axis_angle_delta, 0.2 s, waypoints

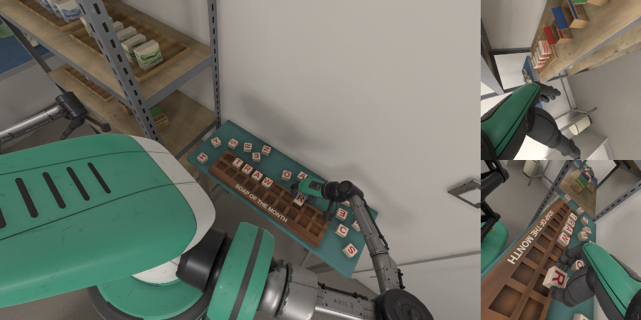R 379 -334 76, 2 1 -100, 28 96 1, 31, tips 15 22 124, 23 68 126, 6 68 125, -10 42 57, -22 42 51. L 265 546 220, -43 57 -70, -90 -35 27, 96, tips 15 12 123, 21 -106 124, 4 -106 125, -13 -107 122, -28 -104 102. Base. Camera -18 -186 879, 50 14 -85, 35 -94 5

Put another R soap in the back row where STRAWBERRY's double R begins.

right position: -0.4 -0.6 -1.4; rotation: -0.91 0.22 -0.34 0.7; gripper: 1.6; thumb: 0.1 1.6 -0.3; index: -0.1 -0.9 -0.2; middle: -0.1 -0.6 -0.2; ring: 0.0 0.0 0.0; little: 0.0 0.0 0.0
left position: 0.1 0.0 0.0
base: 0.0 0.0 0.0
